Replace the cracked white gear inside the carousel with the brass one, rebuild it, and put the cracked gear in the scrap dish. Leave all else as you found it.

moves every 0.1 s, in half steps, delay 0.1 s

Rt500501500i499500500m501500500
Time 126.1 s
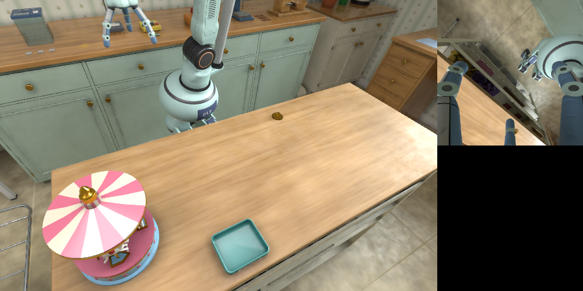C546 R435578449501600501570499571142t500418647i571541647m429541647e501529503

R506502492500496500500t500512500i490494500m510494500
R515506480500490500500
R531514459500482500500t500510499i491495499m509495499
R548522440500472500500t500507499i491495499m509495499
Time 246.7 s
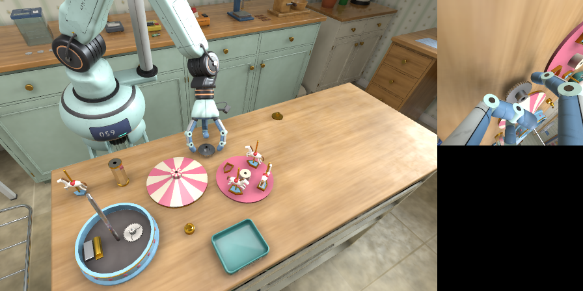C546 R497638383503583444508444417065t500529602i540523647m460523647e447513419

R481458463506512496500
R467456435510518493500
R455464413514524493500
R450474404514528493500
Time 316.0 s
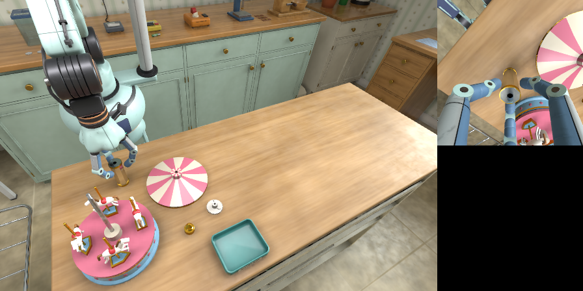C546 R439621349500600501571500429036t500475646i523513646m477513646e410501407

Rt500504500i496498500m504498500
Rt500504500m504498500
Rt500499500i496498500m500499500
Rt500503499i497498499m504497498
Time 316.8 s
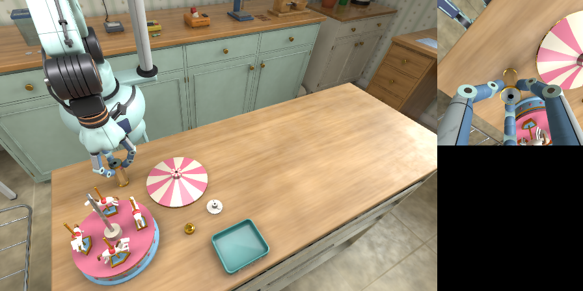C546 R439622349500600501571500429025t500480646i518510646m481511646e410501407

hold
hold
R500484500
R500464500
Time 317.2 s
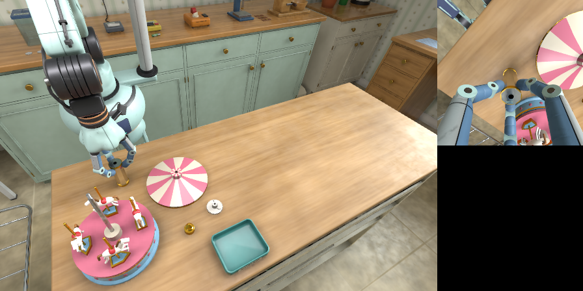C546 R439622349500600501571500429025t500481646i518510646m482511646e410501407

R502438495500498500500
R505416485500496500500
R508408466500492500500
R511410450500488500500t500512495i485493492m516490492
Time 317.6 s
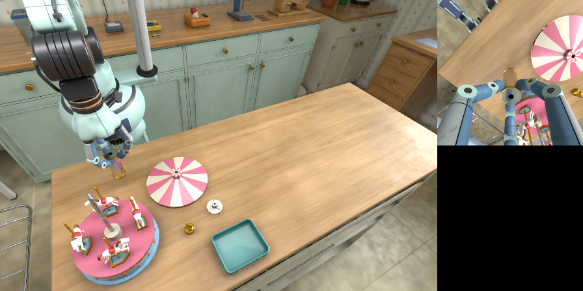C546 R440609347500600500572500430025t500481646i518510646m482511646e408498413

R514418438502484501500i484492491m517489491
R517422431502482501500i484492492
R516424428500482500500
R516424428498482499500
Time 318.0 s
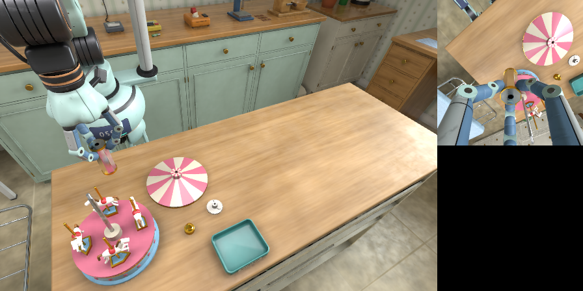C546 R443590335500600501579501439025t500481646i518510645m482510646e408500409

R516426428500482500500
R519426427500482500500
R518428429500482500500
R515432430498482499500
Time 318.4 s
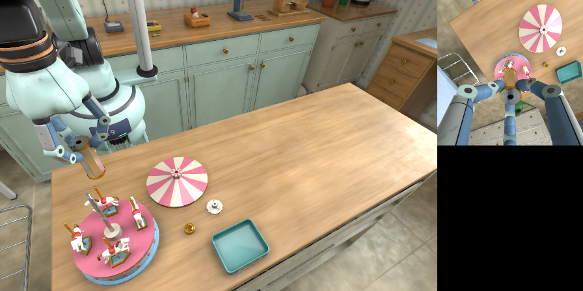C546 R446573320501600501587500450025t500481646i518510645m482510646e412505399

R512460442498486499500
R510490456500490500500
R507516475500494500500
R504528491
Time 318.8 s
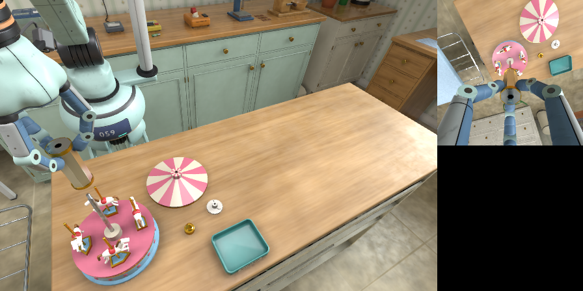C546 R449564307501600501591500460025t500481646i518510645m482510646e416515386

R500520500
R500506500
hold
hold
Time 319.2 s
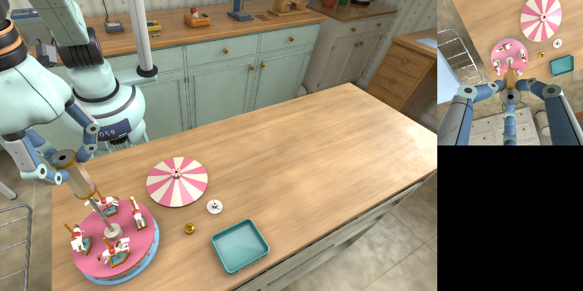C546 R449568306501600501592500461025t500481646i518510645m482510646e417516385

R499508502497500501500
R499516502497500503500
R499518502
R500518500
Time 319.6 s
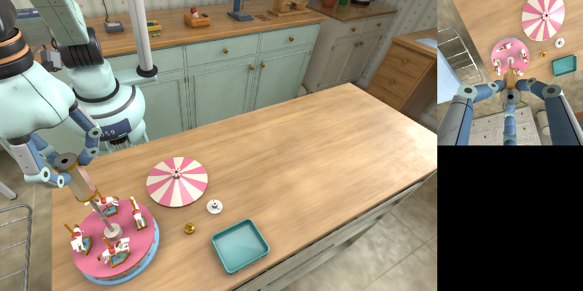C546 R449570306500600500592500461025t500481646i518510645m482510646e416515386

R500518500
R500516500
R500510500
hold
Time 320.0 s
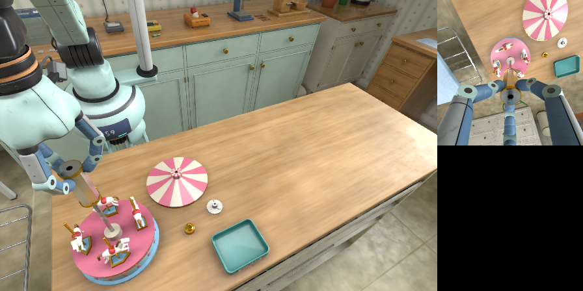C546 R449574306500600500592500460025t500481646i518510645m482510646e416515387

hold
R500514500
R500534500
R500558500
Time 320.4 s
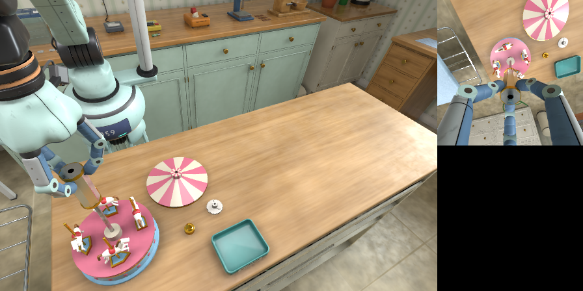C546 R449576306500600500592500460024t500481646i518509645m481510646e416515387

R500574500i485495493
R500582500
R500582500i484497493
R501576498
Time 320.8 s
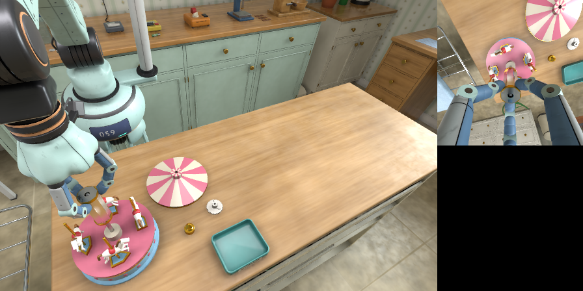C546 R449592306500600500592500461024t500481646i518508645m481511646e417515386

R501562498
R501542498
R501524498
R501512498
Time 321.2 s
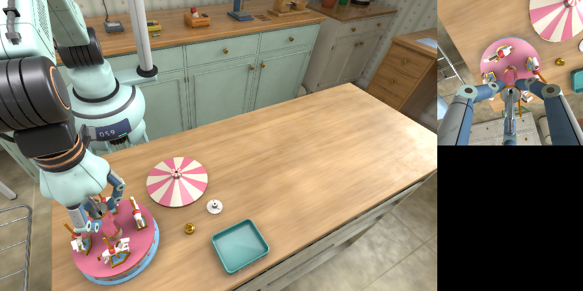C546 R449604306500600500592500461024t500481646i518508645m481510646e418517384

Ri484498493
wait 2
Rt500506497i492499497m509494496
Rt500499500i500499500m501500500
Rt500498500i502501500m498501500
Rt500496500i503502500m497502500
Rt500491501i507506501m493504500
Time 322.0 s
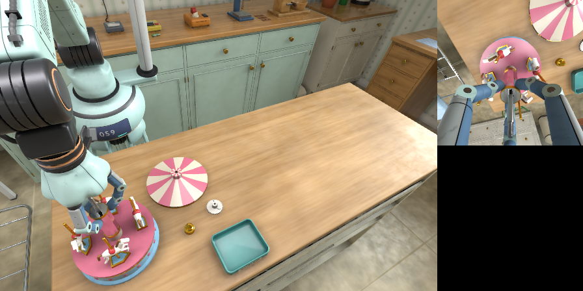C546 R449605306500600499592500461027t500480646i519508645m480511647e418517384

Rt500489500i508508501
Rt500492500i505505501
Rt500497500
hold
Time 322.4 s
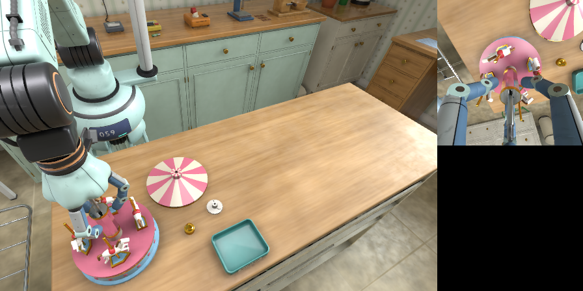C546 R449605306500600500592500460045t500469646i526515646m473515647e418518384

hold
R500484500t500502500i497499500m504498499
R500466500t500508498i489494497m512494496
R499440502t500504499i495498498m505497498
R501420503500498500500t500499501i502502501m497502501
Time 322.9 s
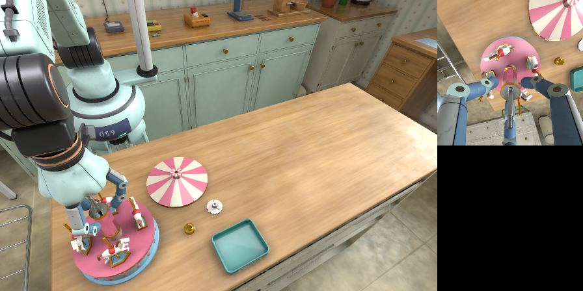C546 R449601306500600500592500460039t500471646i524513646m477513646e418517384

R507420514500492500500
R517440527500486500500m495503502
R529470543500476500500
R538500558502468501500i501500500
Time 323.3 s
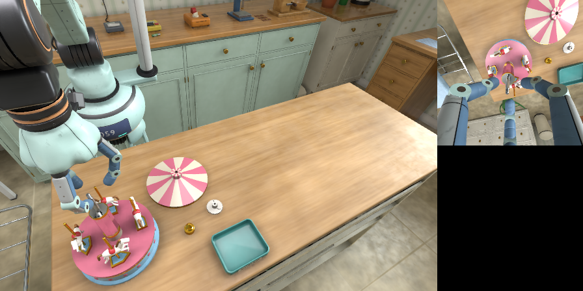C546 R451586309500600499594500466042t500471647i525515647m475515646e417513389

R540520563502466501500
R540526563502466501500
R540528563502466501500
R541530561500466500500
